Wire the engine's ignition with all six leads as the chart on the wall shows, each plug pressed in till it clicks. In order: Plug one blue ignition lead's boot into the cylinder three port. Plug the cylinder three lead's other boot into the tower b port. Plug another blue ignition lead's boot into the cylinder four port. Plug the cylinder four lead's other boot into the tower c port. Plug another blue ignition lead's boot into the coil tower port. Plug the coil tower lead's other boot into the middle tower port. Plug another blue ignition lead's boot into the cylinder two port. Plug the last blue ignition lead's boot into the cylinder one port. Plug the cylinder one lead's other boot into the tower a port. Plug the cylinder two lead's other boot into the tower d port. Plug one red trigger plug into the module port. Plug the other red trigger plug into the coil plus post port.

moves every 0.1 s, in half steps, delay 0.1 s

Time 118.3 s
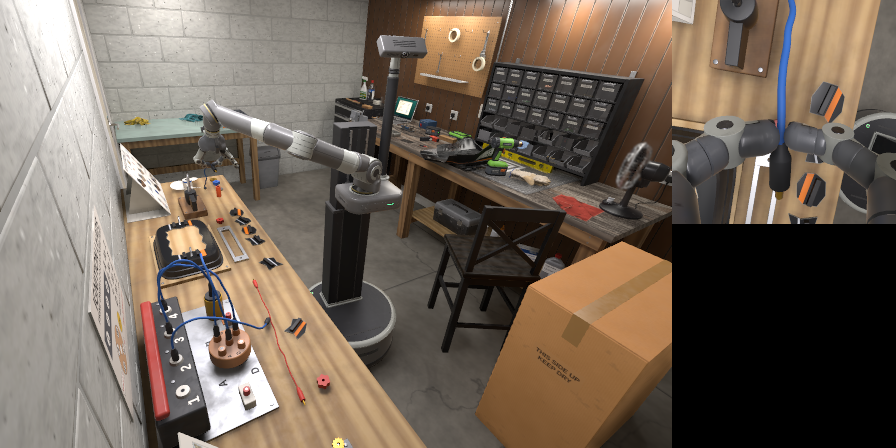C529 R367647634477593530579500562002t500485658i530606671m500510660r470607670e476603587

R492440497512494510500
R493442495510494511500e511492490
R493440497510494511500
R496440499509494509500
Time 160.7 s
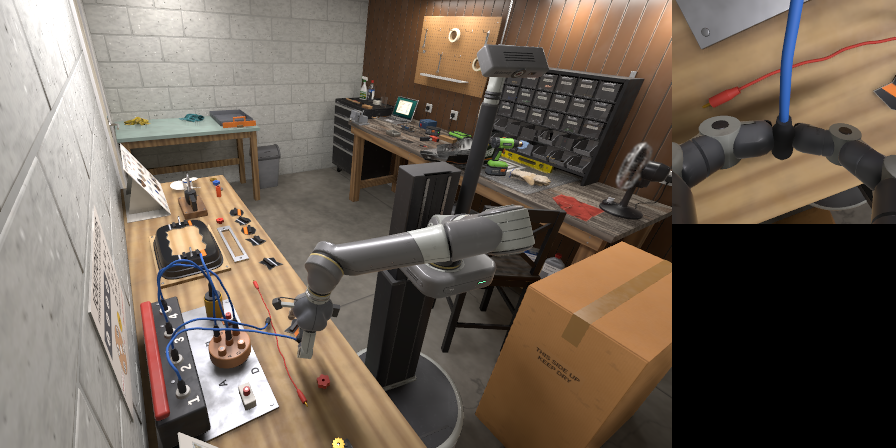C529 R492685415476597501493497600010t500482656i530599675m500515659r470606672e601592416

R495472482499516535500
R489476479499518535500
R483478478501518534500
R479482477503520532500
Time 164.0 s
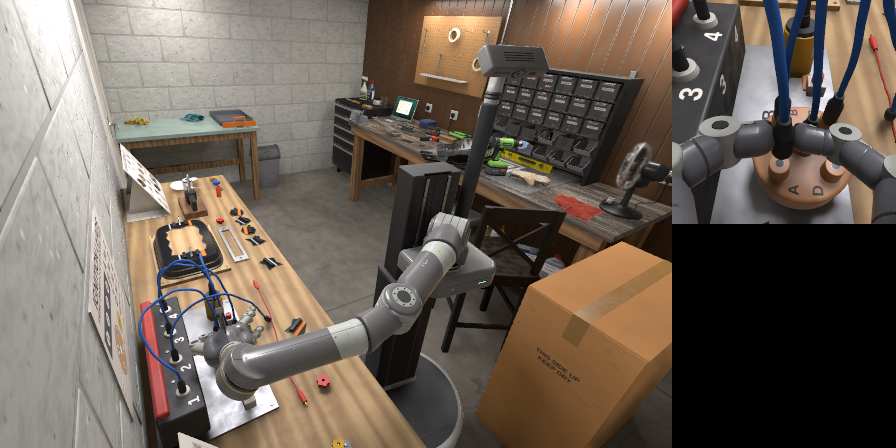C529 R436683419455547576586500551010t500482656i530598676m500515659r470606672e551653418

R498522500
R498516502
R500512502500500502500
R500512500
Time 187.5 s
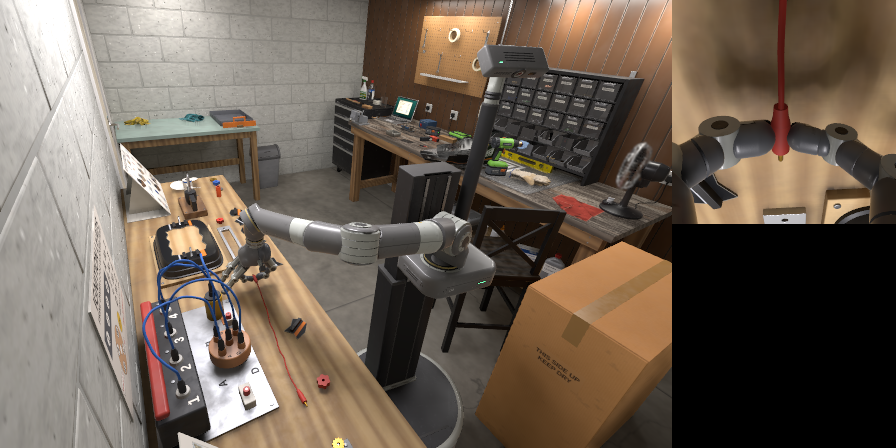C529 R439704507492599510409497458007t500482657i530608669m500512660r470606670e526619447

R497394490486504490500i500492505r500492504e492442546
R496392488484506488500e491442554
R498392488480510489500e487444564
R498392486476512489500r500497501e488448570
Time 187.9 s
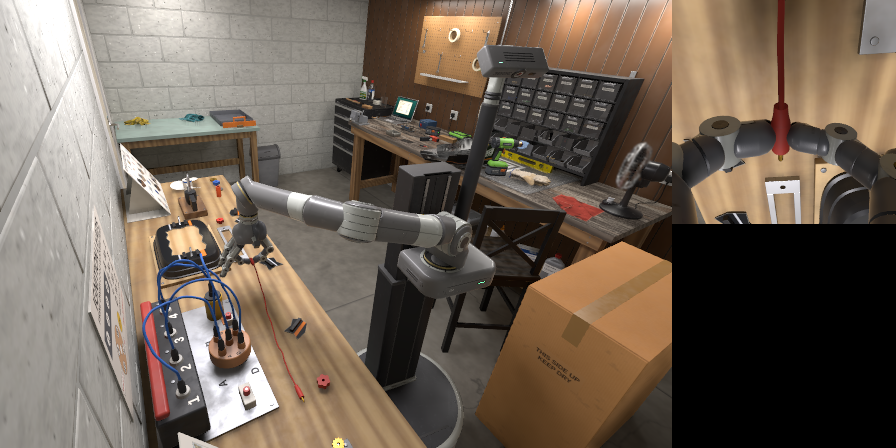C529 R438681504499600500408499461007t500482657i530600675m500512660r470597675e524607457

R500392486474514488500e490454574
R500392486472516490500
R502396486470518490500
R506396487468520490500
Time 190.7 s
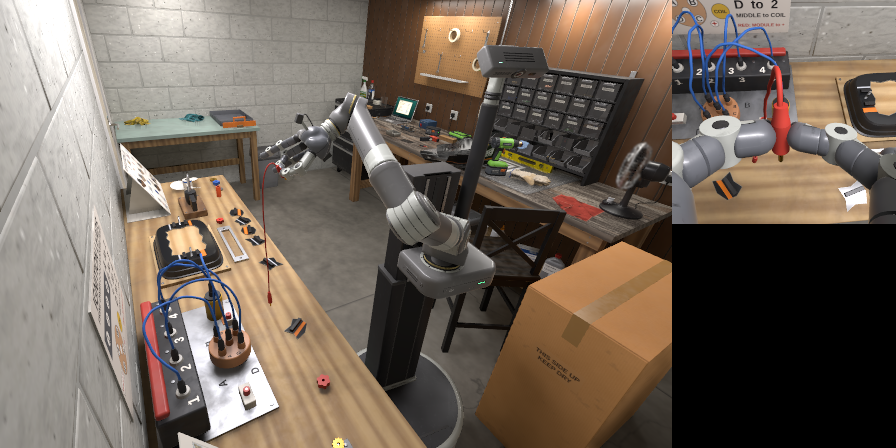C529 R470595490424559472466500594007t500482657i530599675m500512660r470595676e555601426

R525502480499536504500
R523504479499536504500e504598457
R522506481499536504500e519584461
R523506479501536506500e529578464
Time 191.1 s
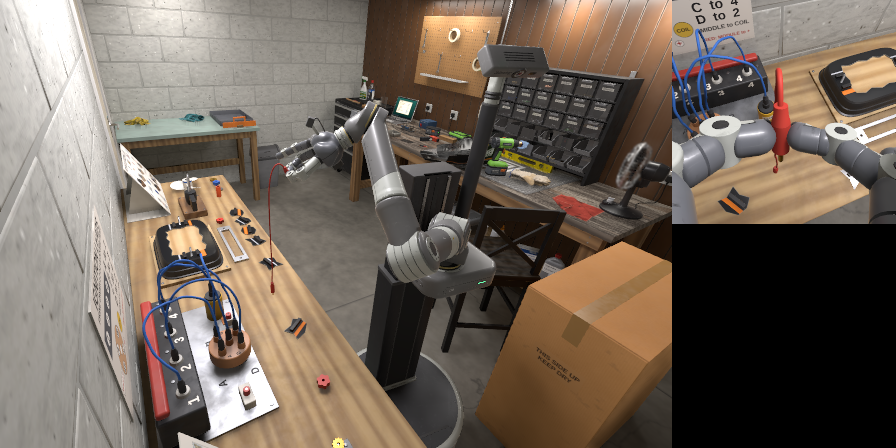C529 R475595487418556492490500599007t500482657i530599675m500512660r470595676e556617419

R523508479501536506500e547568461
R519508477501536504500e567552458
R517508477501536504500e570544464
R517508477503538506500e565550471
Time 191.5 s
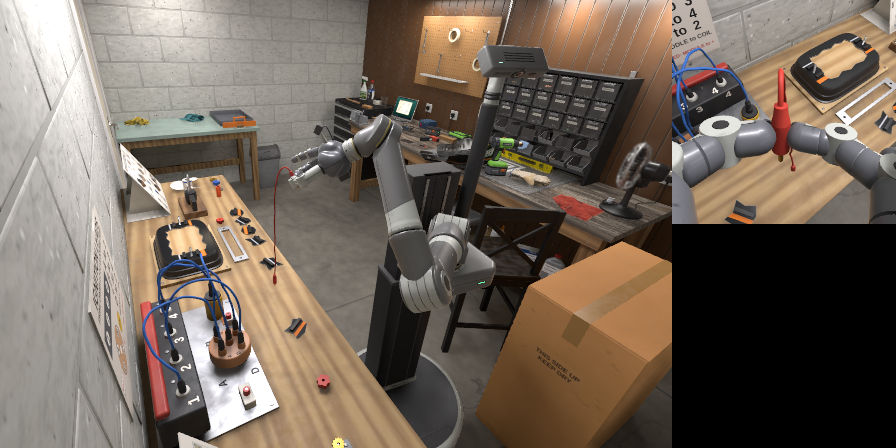C529 R480596482417552517520500598007t500482657i530599675m500512660r470595676e569633408

R512508482503530504500e542542482
R505504491502514502500e515522494
Re506506497
Rt500504498m500492496
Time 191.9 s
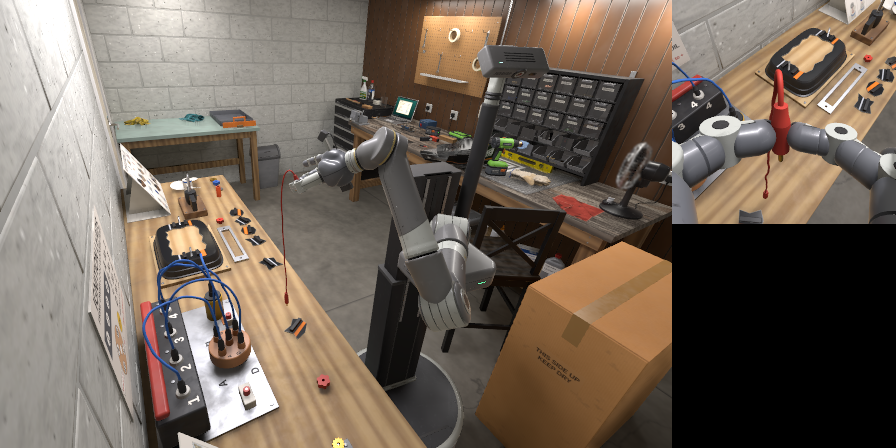C529 R482597479419550532537500593007t500482657i530599675m500512660r470595676e575639406

Rt500502499m500495497
Ri500502498m500496498r500504498
Ri500504497r500506497
Rr500507497
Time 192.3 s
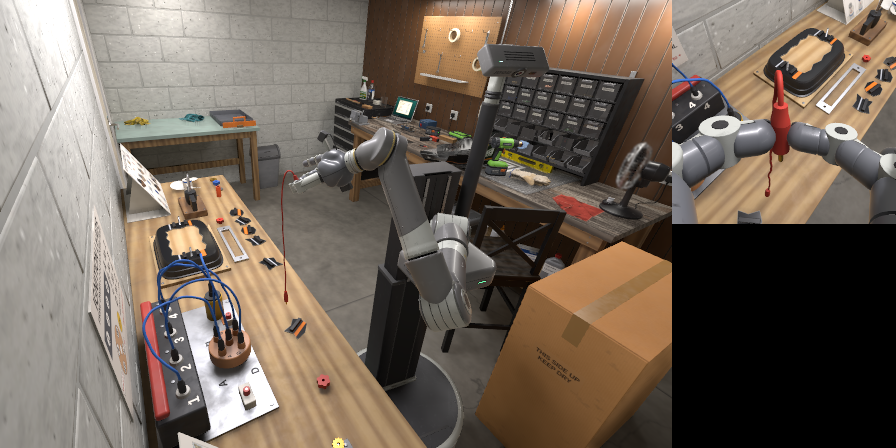C529 R482598479419550532537500593008t500481657i530600674m500512660r470597675e575639406

Rr500506497
hold
Ri500502499r500502499
hold
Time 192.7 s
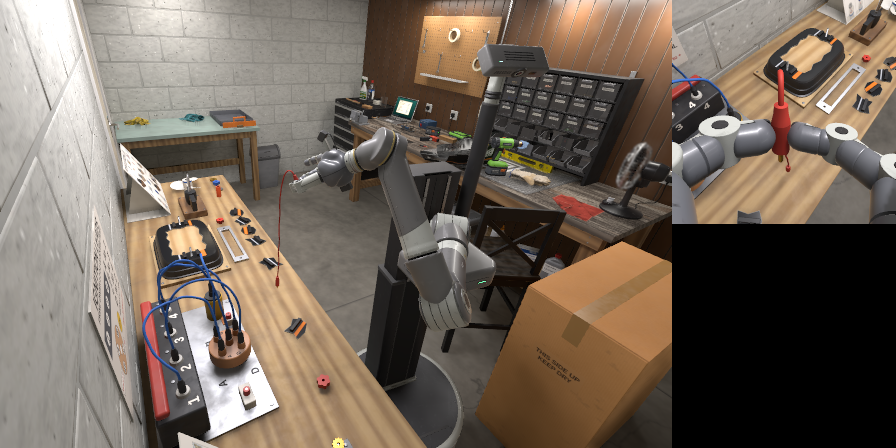C529 R482598479419550532537500593008t500481658i530603672m500513660r470603672e575639406

hold
hold
hold
hold
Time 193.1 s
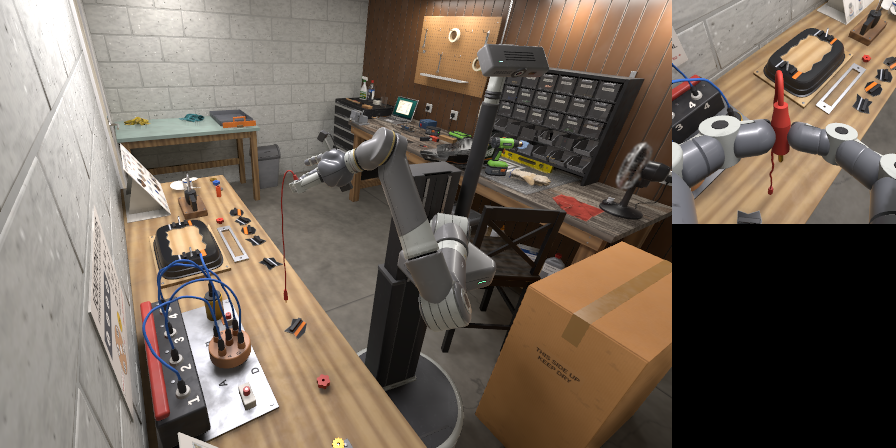C529 R482598479419550532537500593008t500481658i530604671m500513660r470604672e575639406

Re529478494
Re557460488
Rm500495497e567448490
Rt500503499i500498501m500494497r500498501e570446494
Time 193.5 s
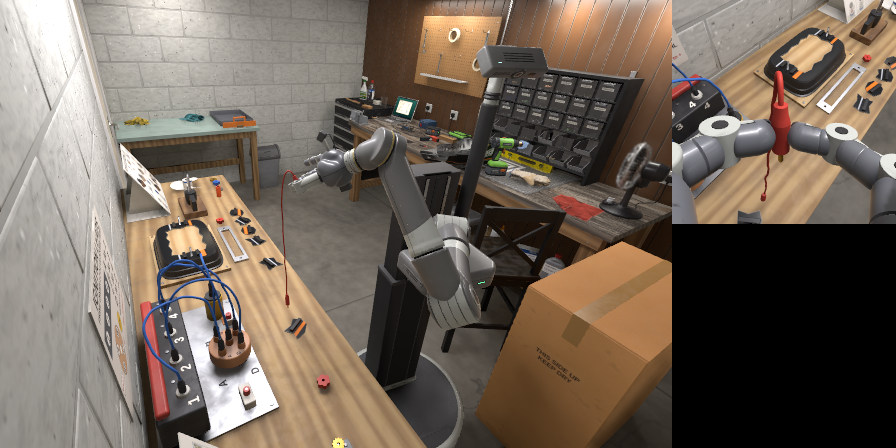C529 R482598479419550532537500593008t500481658i530604671m500513660r470604672e581634404

Rt500504498i500495503m500493496r500495502e570448498
Ri500493503m500492496r500494503e569448502
Rt500505498i500494503r500494503e564444509
Ri500495502m500491495e564444513
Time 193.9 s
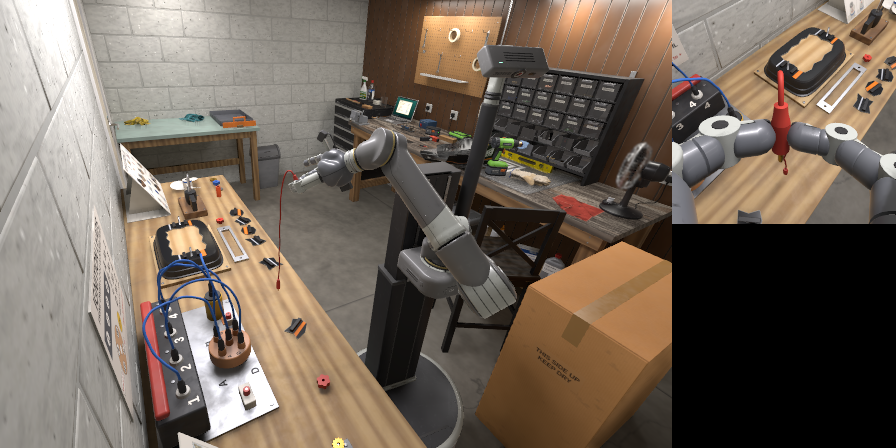C529 R482598479419550532536500593007t500482657i530600674m500512660r470600673e596622404

Rr500497502e563444517
Rt500506498e560442522
Ri500499501r500498501e556442526
Re553446529
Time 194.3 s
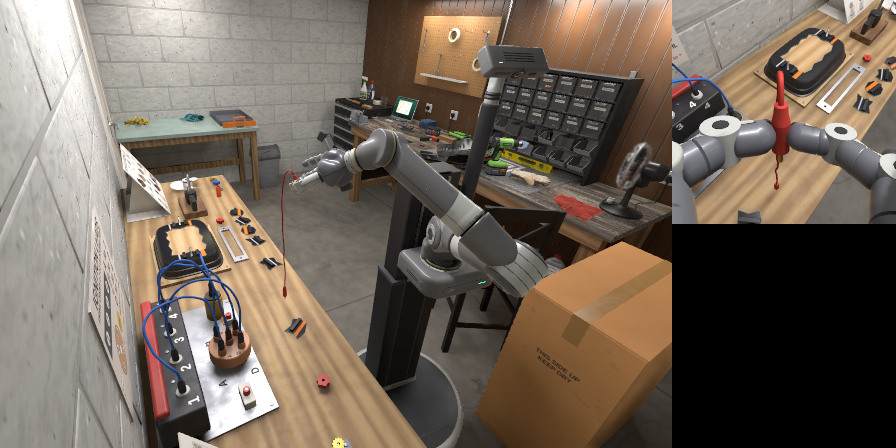C529 R482598479419550532536500593007t500482658i530596676m500512660r470596676e613605410

Rt500504498i500499501m500492496e549446533
Rt500503498m500494497e545446536
Rt500502499i500504498m500495498r500504498e542448539
Ri500506497r500507497e536452539
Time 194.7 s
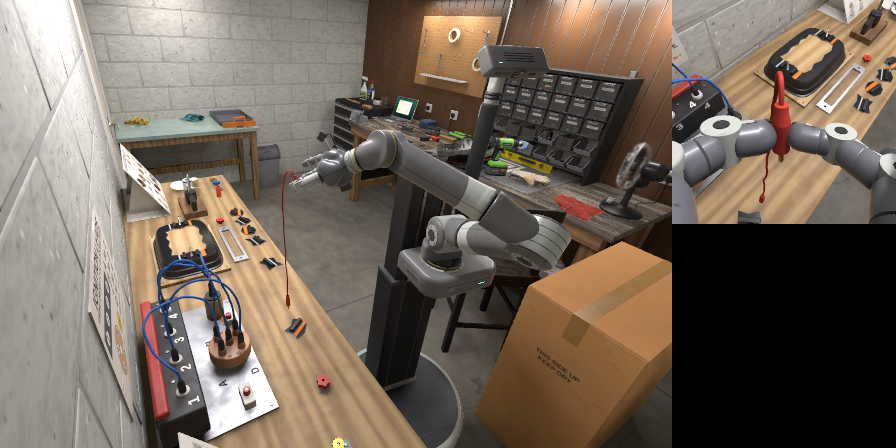C529 R482598479419550532537500593007t500482658i530595676m500512660r470595676e621596415

Ri500507496r500508496e522470525
Ri500506497m500495497r500506497
hold
hold
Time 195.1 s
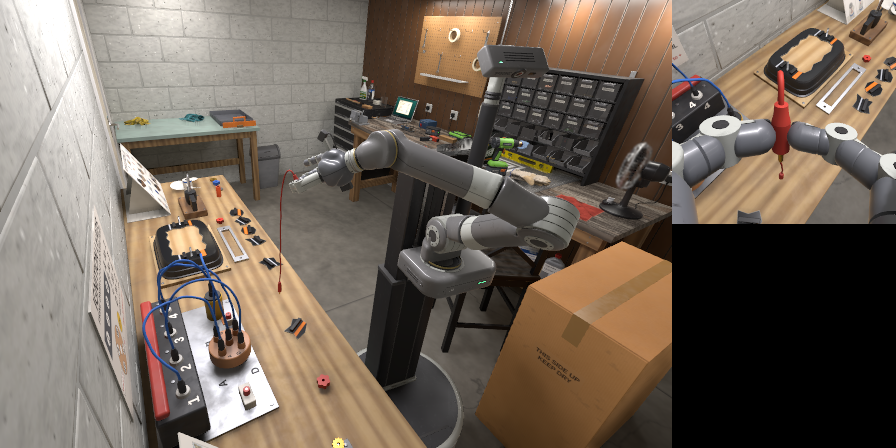C529 R482598479419550532537500593007t500482658i530602673m500512661r470602673e626589421

hold
Ri500501499r500501499
hold
hold
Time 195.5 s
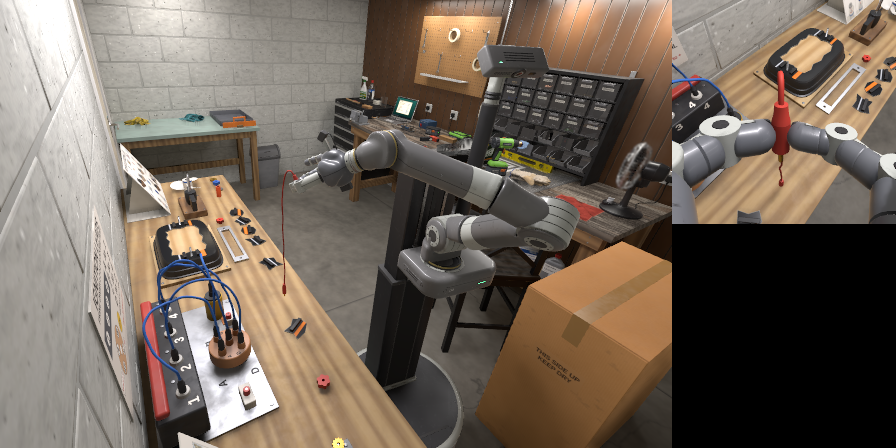C529 R482598479419550532537500593007t500482658i530604672m500512661r470604672e626589421

hold
Re510488511
Re520470529
Re526460539
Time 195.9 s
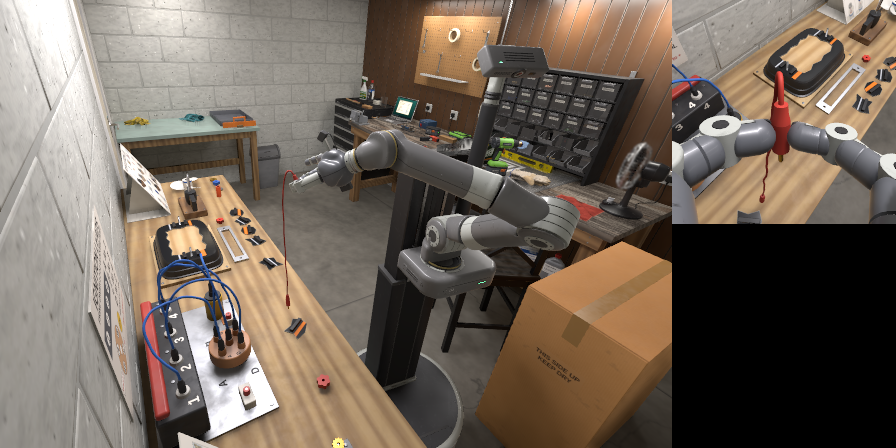C529 R482598479419550532537500593007t500482658i530605671m500512661r470604671e627588422

Re524460541
Re520462542
Re518466540
Re516468540
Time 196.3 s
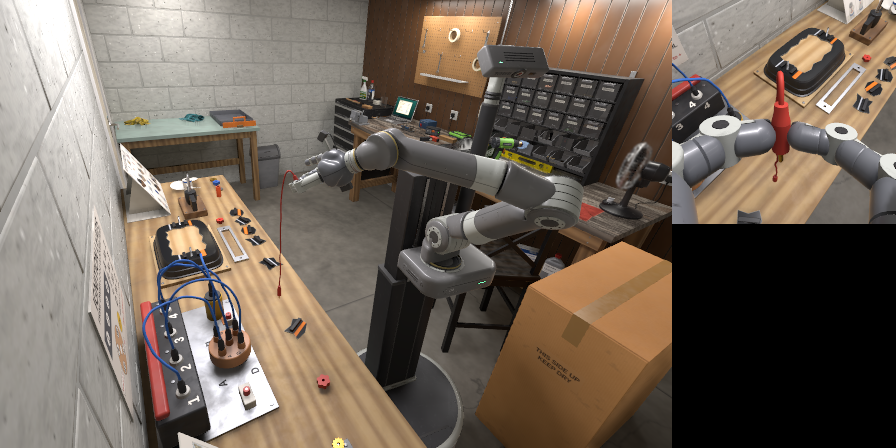C529 R482598479419550532537500593007t500482658i530605671m500512661r470604671e632577433

Re514468540
R501504510500502500500e508476531
R506512529500504500500e503486520
R508526541500506498500
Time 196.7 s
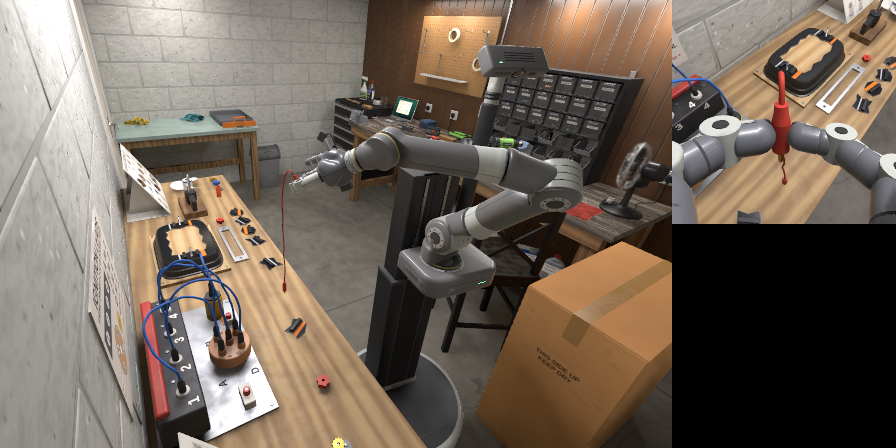C529 R482598481420550533537500593007t500482658i530605671m500512661r470604671e635572440

R510544545497508494500
R506562517497508494500
R500574470497506494500
R498574430499504494500
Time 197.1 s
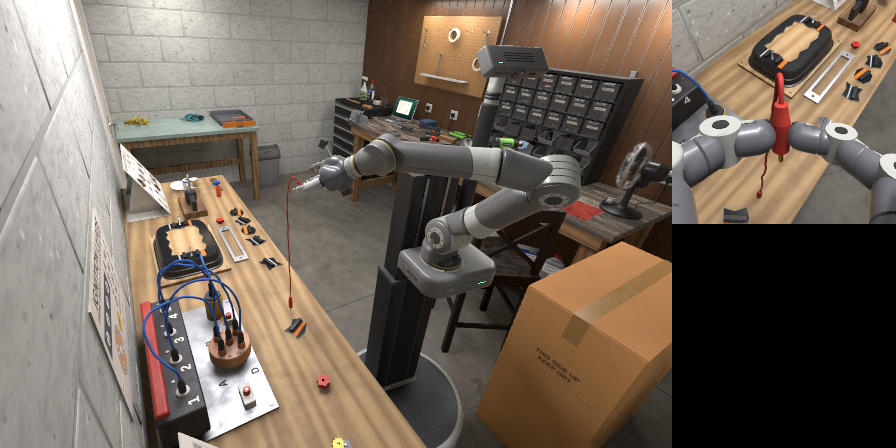C529 R484607488423553535542500591007t500482658i530605671m500512661r470604671e633572439

R496566412499504494500t500503498i500499501m500494497r500499501
R495558408t500504498i500496502m500493496r500497502
R495554406i500494503m500492496r500494503e501542464
R494552404t500505497i500493503r500494503e503540467
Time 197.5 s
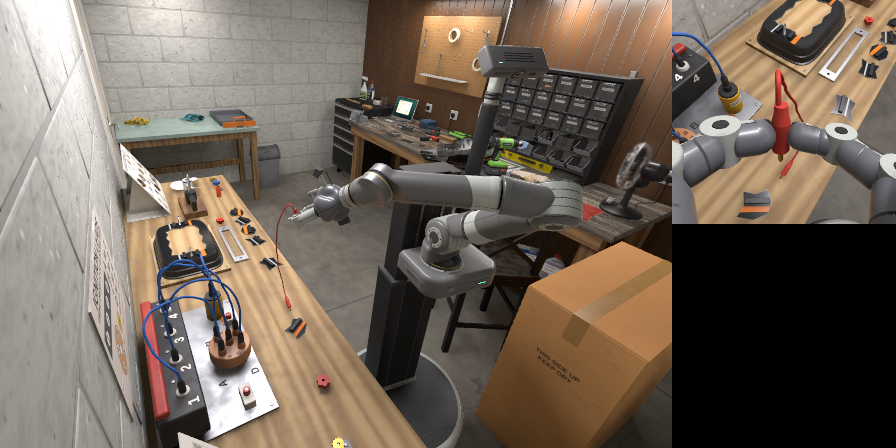C529 R483622470426556537544499590007t500482658i530604672m500512661r470603672e632583427

R494550402500496500500i500494503m500491495r500495503e503548465
R494550402500494500500t500506497r500496502e503552465
R494550402500494502500i500497502e501554467
R490552404501494504500
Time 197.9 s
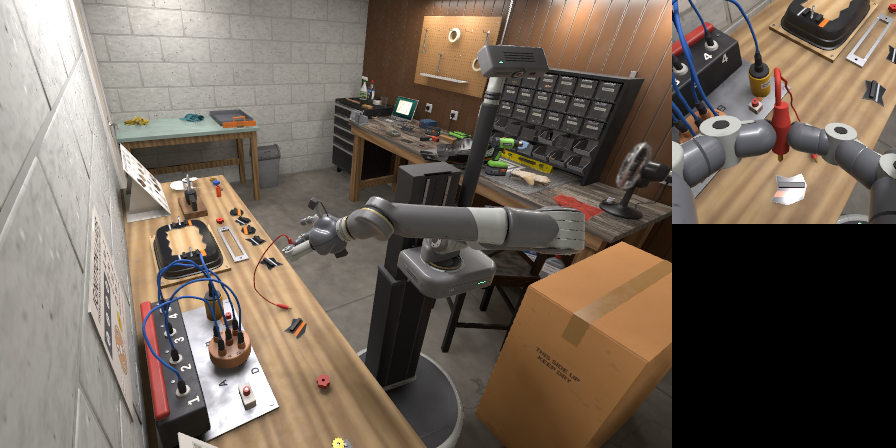C529 R481634448425555536543499590007t500482658i530597675m500512660r470597675e632594419

R489554407501494506500r500499500
R489556407501494508500
R487560409503492508500
R483562411504490512500t500505498
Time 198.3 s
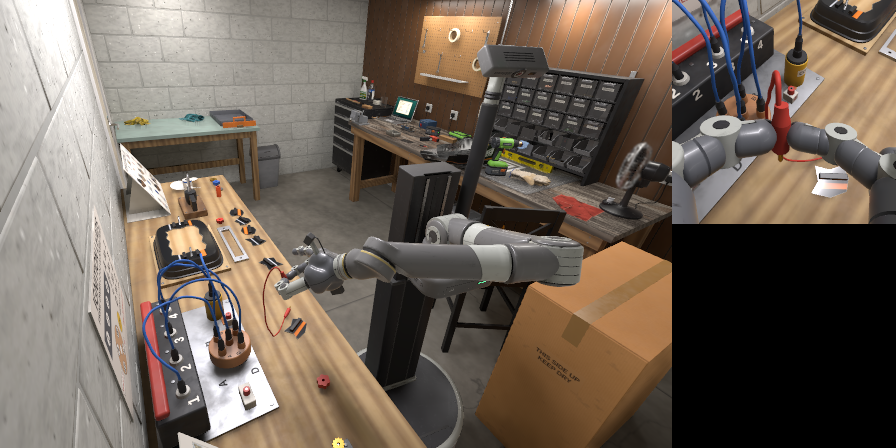C529 R479647425421551534539500592007t500482658i530595676m500512660r470595676e632614410

R478564414504488514500
R475568421505484518500
R469574426503482524500t500505497
R463578437502480528500
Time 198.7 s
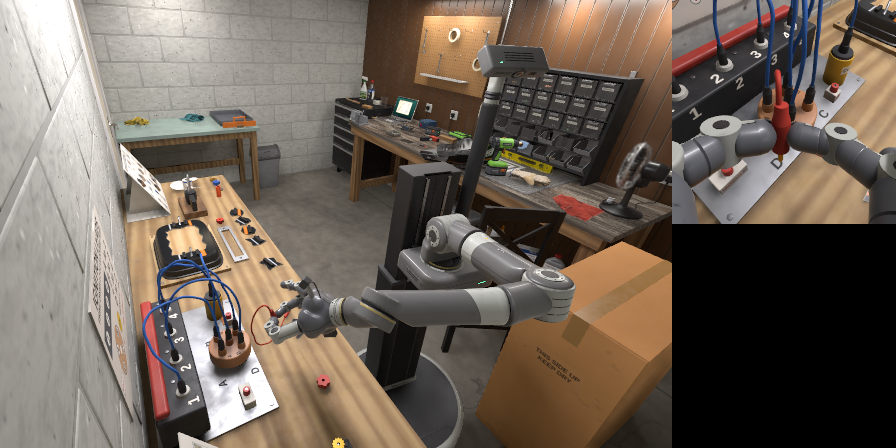C529 R474660409414542530533500595007t500482658i530595676m500512660r470595676e631630406

R457580450502480528500
R454582462502480528500e483626506
R458582476501484524500
R466576487501488520500
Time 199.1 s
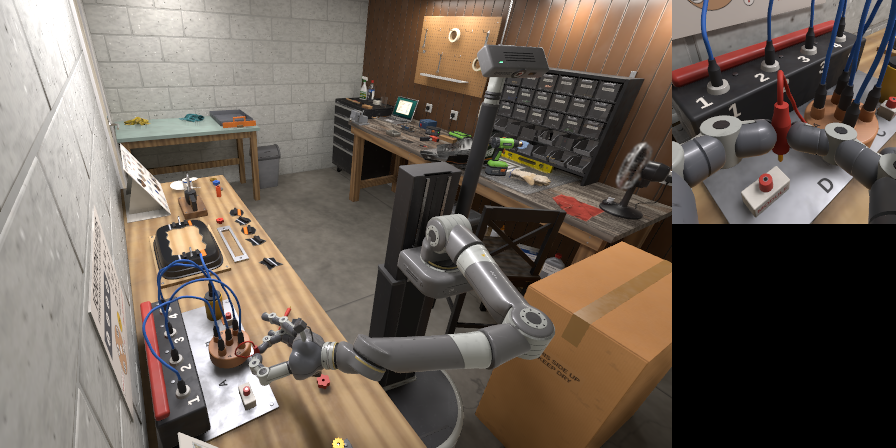C529 R463680396404521517518503598007t500482657i530595676m500512660r470595676e626665406

R473566496502492514500
R482548501501496508500
R490522501
Rt500504498i500499500m500493496r500499500
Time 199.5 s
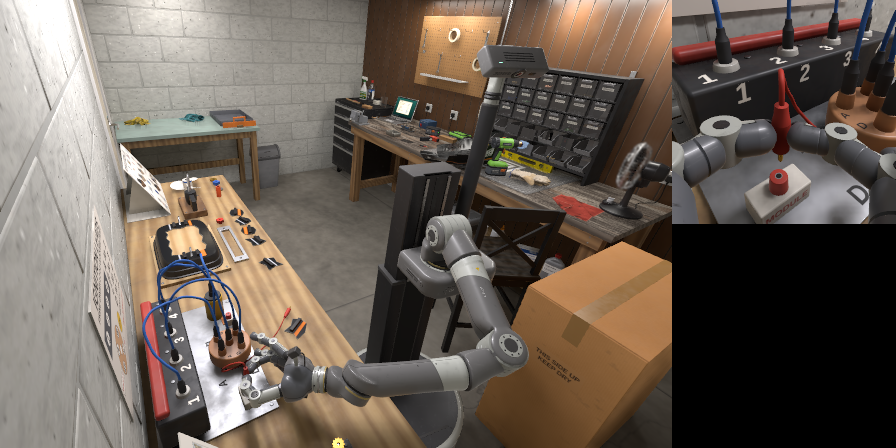C529 R458693395402512513514504599007t500482657i530595676m500512660r470595676e622682411

Rt500502499i500501499m500495498r500501500
Ri500505497r500505498
Rt500504498i500509496m500493496r500508496
Rt500507496i500507497m500488493
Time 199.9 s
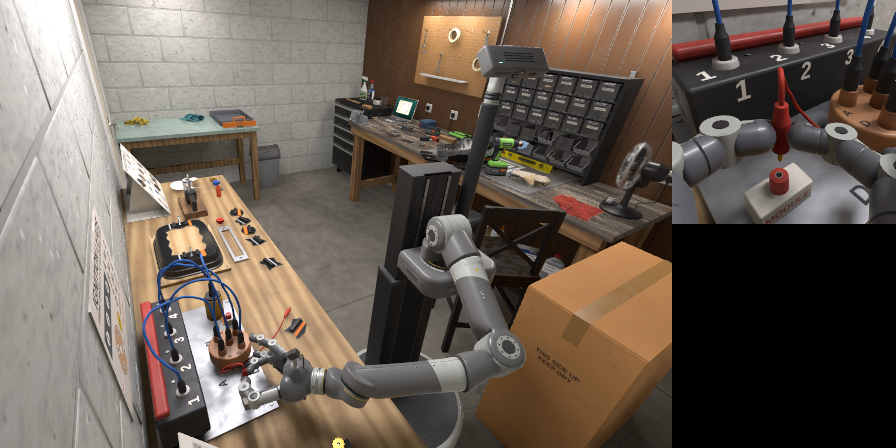C529 R458693395402512513514504599007t500482658i530597675m500512661r470597675e622682411

Rt500509495i500501500m500485491r500501499e501488496
Ri500496502m500486492r500497502e503480493
R500506500500498500500t500509496i500495502m500486492r500495503
R498514498502498500500i500495502
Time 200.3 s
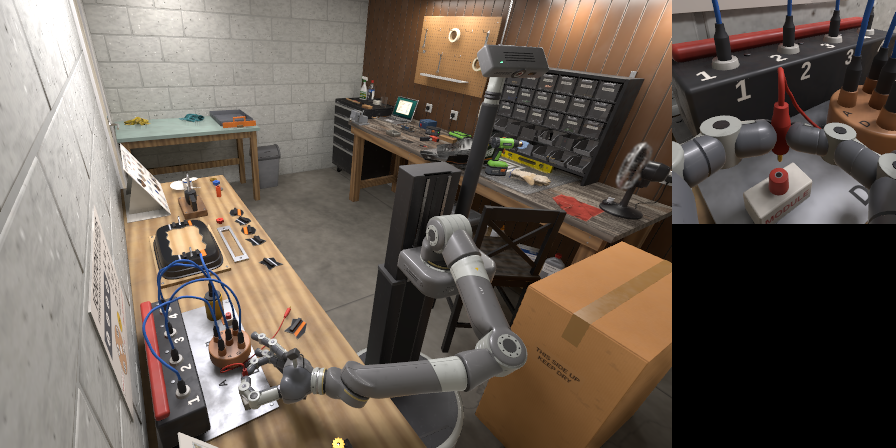C529 R458693395402512513513504599006t500482657i530600674m500511660r470599674e622679410

R498516498r500496502
R500512500
R502508500
hold
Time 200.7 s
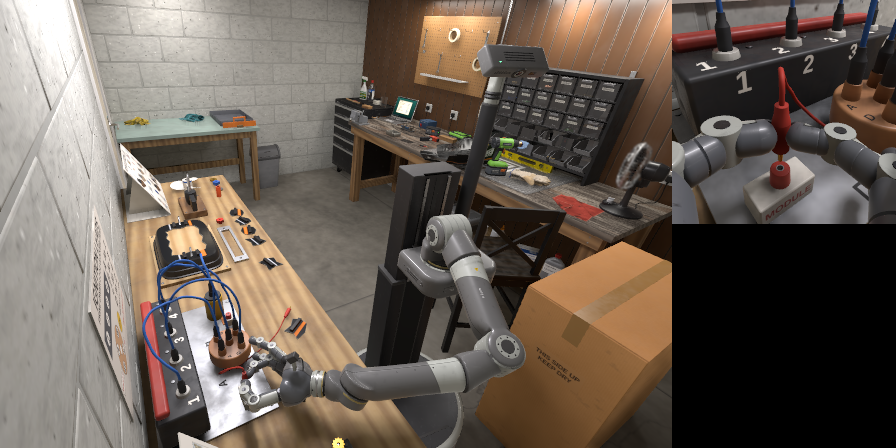C529 R458696395401512512513503599006t500483657i530596675m500512660r470596676e621681411

R500500500
hold
hold
Ri500498501
Re499490494
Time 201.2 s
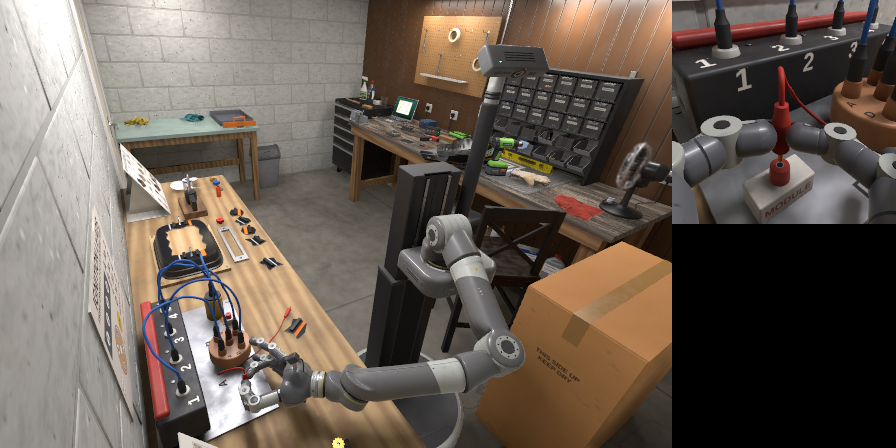C529 R458696395401512512513503599006t500483657i530596675m500512660r470595676e621682411

Re501480492
Re501478492
Re499480492
R500502500
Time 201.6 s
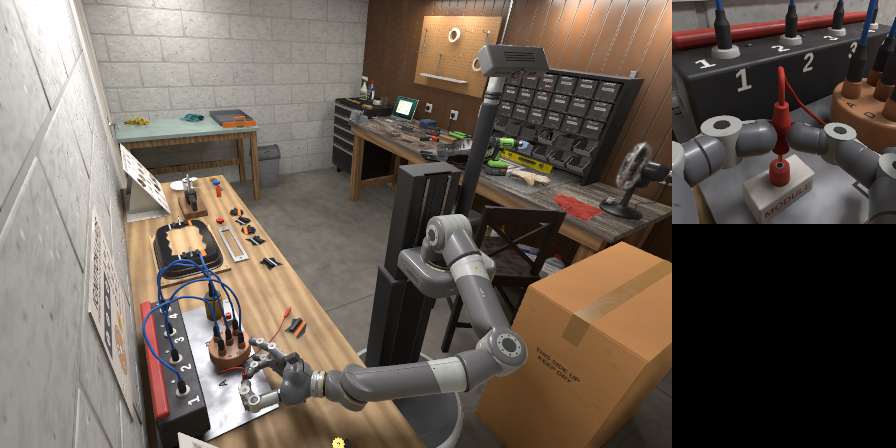C529 R458696395401512512513503599006t500483657i530594676m500512660r470595676e621677409

R498502500500502502500
R498506500
R500506500
R500506500
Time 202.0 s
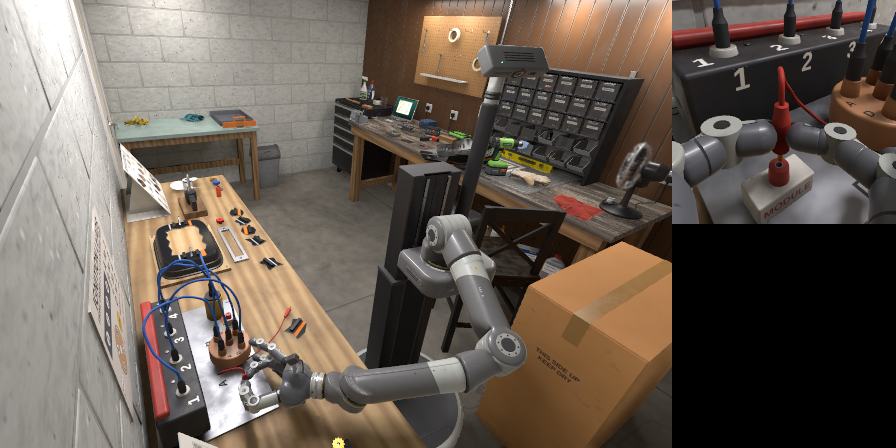C529 R457697395401511513514503599006t500483657i530594676m500512660r470595676e621679409

R500508500
R500510500
R498514500
R498520500t500509495m500484491
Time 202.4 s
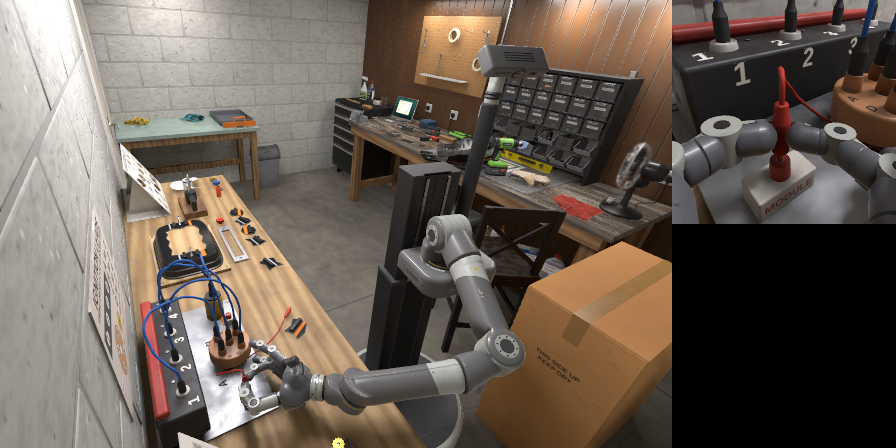C529 R457698395401511513513503599006t500483657i530594676m500512660r470595676e621681410

R496526501t500511494m500482489
R498524500t500513493m500479487e496508503
R496522501t500514492m500477485
Rt500516491m500474482
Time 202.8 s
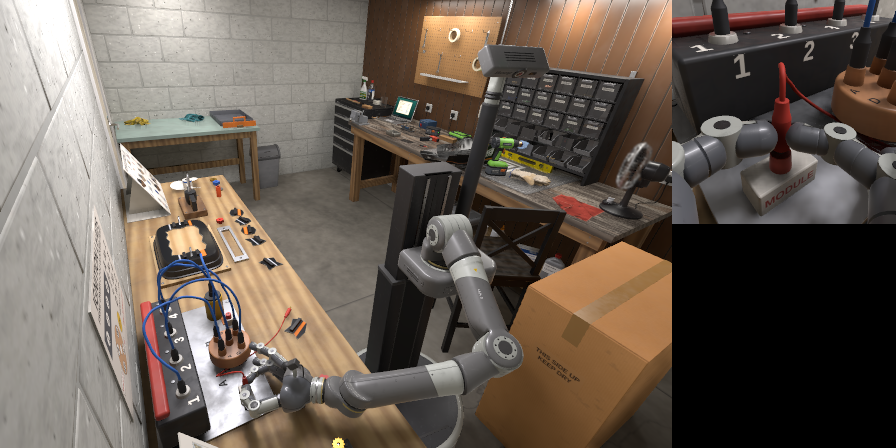C529 R458701395401511513513503599005t500483657i530594676m500511660r470595676e620682411

Rt500517490m500472480
hold
hold
R496508501t500510495m500483490
R496502501t500501499m500498499
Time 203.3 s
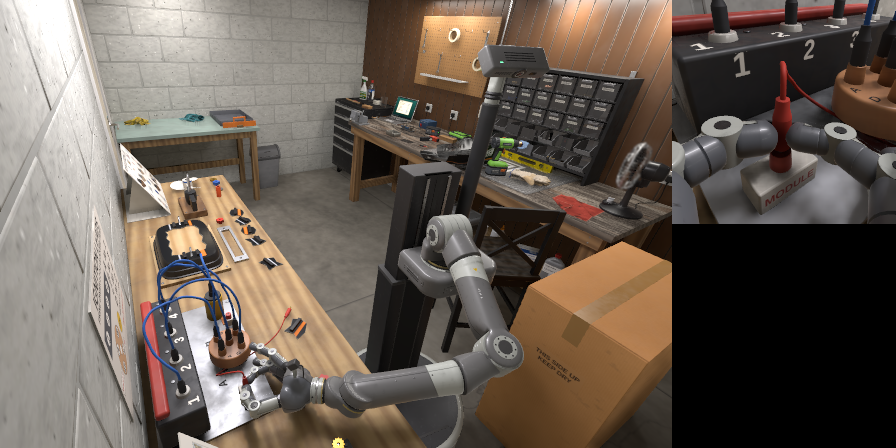C529 R458701395401511513513503599005t500483657i530594676m500512660r470595676e620682410

R496500501t500499500m500501500
Rt500497500m500502500
Rt500496500m500503500
Rt500492501i500507497m500508500r500507497e496504501
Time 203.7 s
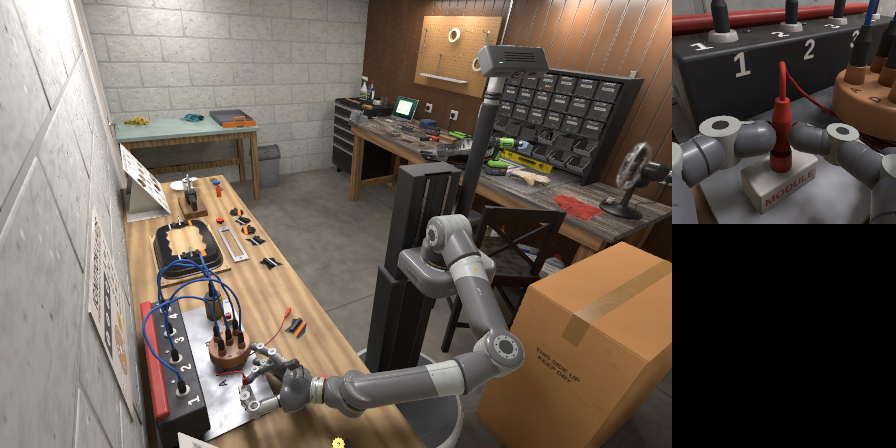C529 R457701394401511513513503599009t500481657i530594676m500514660r470595676e621681410

R496498501501504492500t500492501i500518490m500509500r500517491e493480491
R496496501502506486500t500495501i500520489m500506500r500517490
R496494499501508482500t500500501i500518488m500502500r500516490e484442476
R496496501501508482500i500513490r500513490
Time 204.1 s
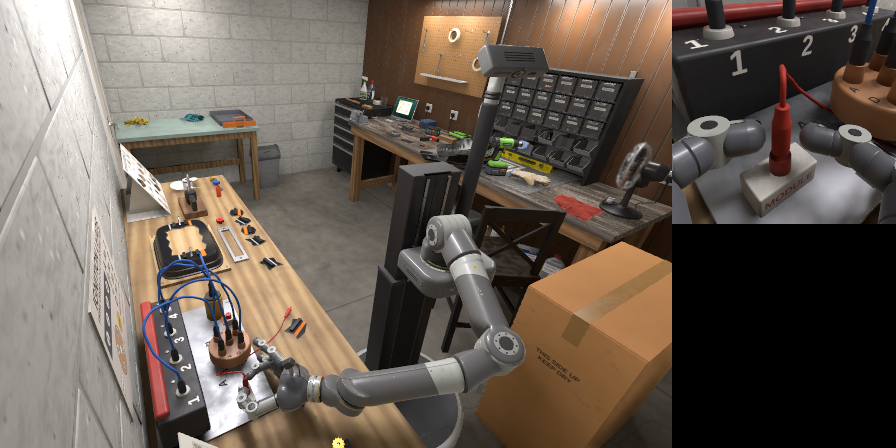C529 R457701395403518516517501599024t500474658i530613667m500522660r470611668e619677408

R498498498500506488500t500502500i500509492r500511491
R500500500499502496500r500507494
Rt500501500i500504497r500504496
Rr500502498
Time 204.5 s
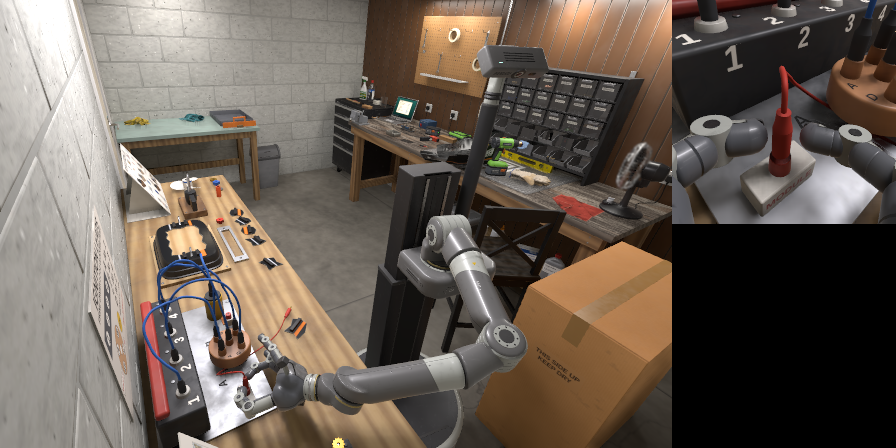C529 R456700395405524520520499598022t500476658i530623658m500522660r470623658e617669405

Rt500504500m500496500
Rt500505500m500495500r500501499
Rm500495500
Rt500504500m500495500
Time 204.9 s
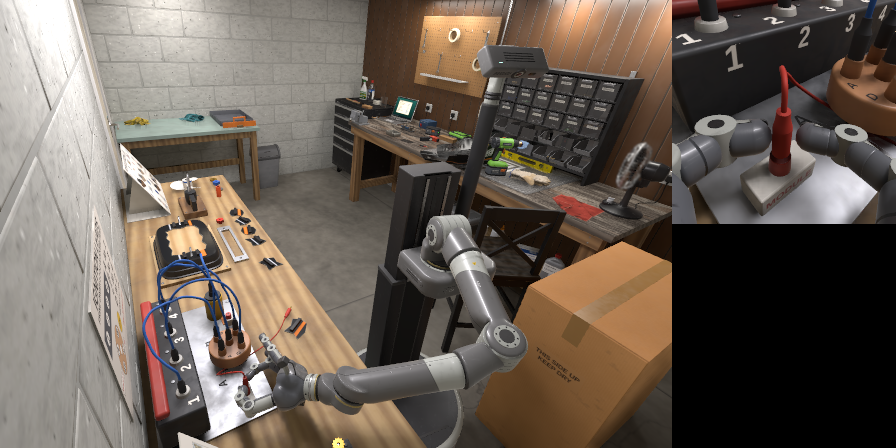C529 R456700395405524519520499598015t500480658i530625657m500518660r470624657e617669405

Rt500498500m500495500
Rm500495500
Rt500505497i500498502m500490495r500498502
Rt500514493i500495505m500482488r500495504
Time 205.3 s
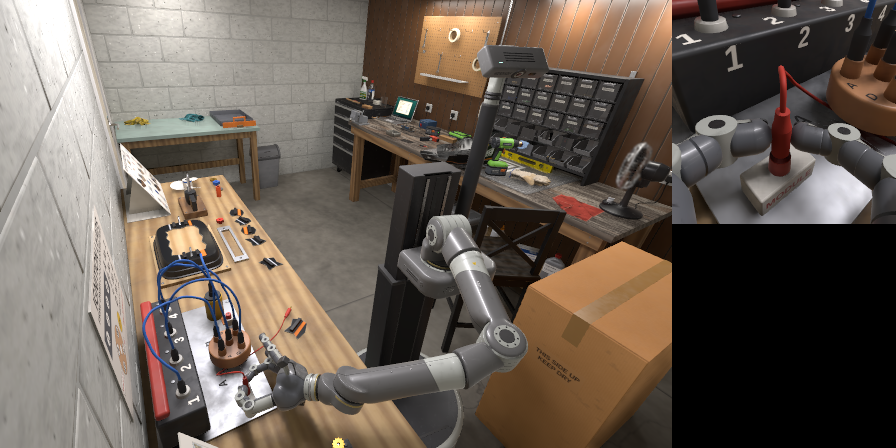C529 R456700395405524519520499598011t500479658i530625657m500514660r470624657e617669405

Rt500519489i500491507m500475482r500493506
R500510500i500491507r500492506e501518506
R500518500498500500500t500518490i500492506m500474482r500492506e499532510
R502526502t500517491i500492505r500492506
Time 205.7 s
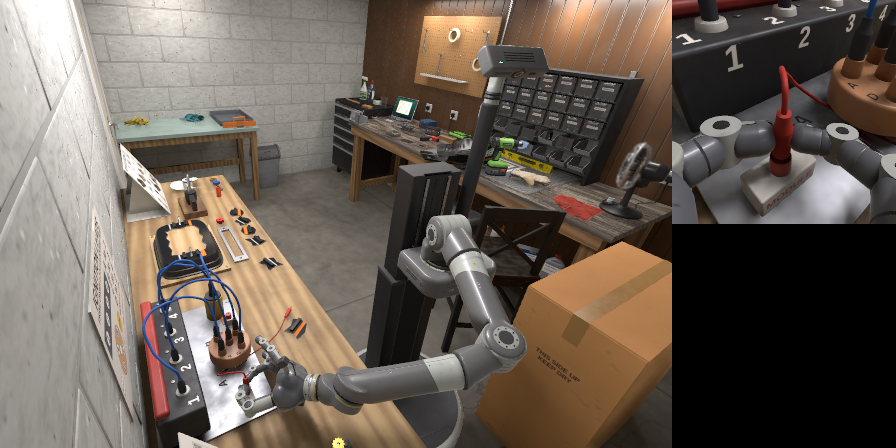C529 R456701395405524519520500598007t500483656i530615665m500513659r470615664e617672406

R500532500i500492505r500492505
Ri500492505m500473482r500492505
R500524502i500492505r500492505
Ri500492505r500492505
